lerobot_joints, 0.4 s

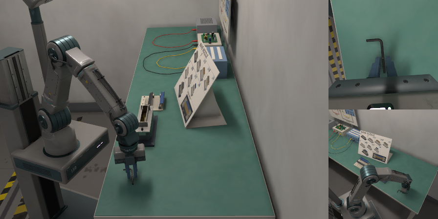R joints 18 22 4 112 -2 46 -136, 501 -112 15, 0 0 -100, 84 55 0, 14. Torso joints 362. Base. Camera 1124 -1031 909, -40 78 -49, 90 43 -5
{"j1.pos": 17.8, "j2.pos": 21.6, "j3.pos": 4.3, "j4.pos": 111.9, "j5.pos": -2.0, "j6.pos": 46.4, "j7.pos": -135.5, "grip.pos": 13, "t1.pos": 361.9, "forward.pos": 0.0, "left.pos": 0.0, "turn_left.pos": 0.0}

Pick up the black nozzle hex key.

{"j1.pos": 17.8, "j2.pos": 21.9, "j3.pos": 4.3, "j4.pos": 112.1, "j5.pos": -2.0, "j6.pos": 46.0, "j7.pos": -135.5, "grip.pos": 13, "t1.pos": 361.8, "forward.pos": 0.0, "left.pos": 0.0, "turn_left.pos": 0.0}
